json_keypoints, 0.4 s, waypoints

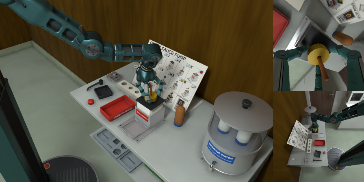R 582 -10 172, 17 -22 -96, 59 -76 27, 70, tips 0 -43 152, 37 21 152, -37 22 152. Base. Camera 310 -855 907, 18 76 -62, 97 -23 1
{"arm": {"points": [561.6, 15.7, 287.3, 555.3, 24.0, 159.6, 608.2, -44.2, 184.1], "thumb": [0.0, -43.3, 152.2], "index": [37.2, 21.5, 151.9], "middle": [-37.4, 21.6, 152.2]}, "base": [0.0, 0.0, 0.000]}

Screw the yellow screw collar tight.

{"arm": {"points": [550.1, -10.4, 288.3, 539.1, -10.8, 160.5, 626.4, -8.7, 185.2], "thumb": [0.0, -44.1, 152.2], "index": [37.8, 21.7, 152.0], "middle": [-36.9, 21.2, 152.2]}, "base": [-0.1, 0.0, 0.000]}
